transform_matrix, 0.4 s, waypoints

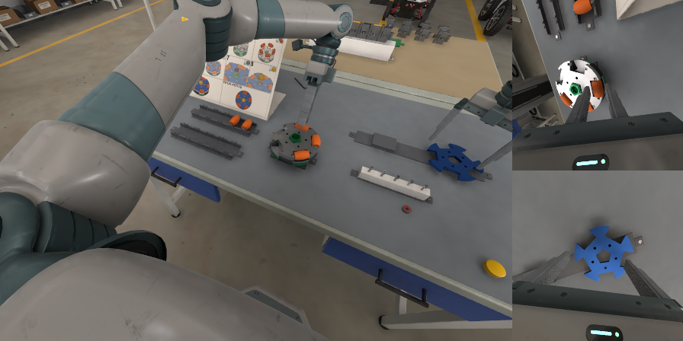R 775 -309 58, 0 0 -100, -48 -87 0, 128. L 663 138 88, -40 0 -92, 92 -1 -40, 35. Base. Camera 124 33 524, 54 27 -80, 45 -89 0
right matrix: 0.875 -0.485 0.001 0.775 -0.485 -0.875 -0.001 -0.309 0.001 0.001 -1.000 0.058; gripper: 0.128
left matrix: 0.014 0.917 -0.400 0.663 1.000 -0.013 0.004 0.138 -0.001 -0.400 -0.917 0.088; gripper: 0.035
base: 0.000 0.000 0.000

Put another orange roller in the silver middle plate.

right matrix: 0.875 -0.485 0.001 0.775 -0.485 -0.875 -0.002 -0.310 0.002 0.001 -1.000 0.057
left matrix: 0.467 0.848 -0.250 0.661 0.885 -0.448 0.131 0.206 -0.001 -0.282 -0.959 0.109
